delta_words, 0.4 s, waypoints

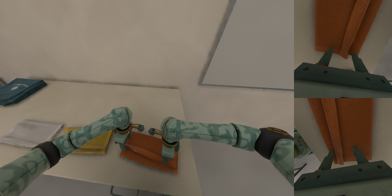R 93 534 194, -2 100 -8, 26 8 96, 60. L -114 536 256, -2 100 -6, -26 -7 -96, 60. Base. Head 7 40. Camera 1401, 0 64 77, 100 0 0

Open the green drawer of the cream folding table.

R right 3 up 2 away 11 tipnear 12 tipleft 3 L right 3 up 2 away 11 tipnear 12 tipleft 3 B500500500 E501500
